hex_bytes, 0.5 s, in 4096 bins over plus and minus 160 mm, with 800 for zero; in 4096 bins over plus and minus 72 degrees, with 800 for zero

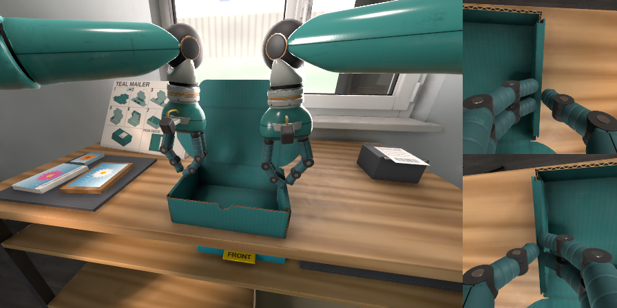R 111 193 312, 11 99 -2, -98 12 18, 0, tips 0 -9 145, 12 7 147, -12 7 147. L -108 190 355, -11 99 2, -98 -11 18, 3, tips 0 10 145, 12 -10 146, -12 -10 146. Base. Head 8 24. Camera 1064, 0 41 91, 100 0 0

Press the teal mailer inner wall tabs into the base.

7FA82390D800800800FFF8008C87A38007677B98007667BC8057DC910800800800FFF8007B67E78008327EF80083A7EE800800800800800
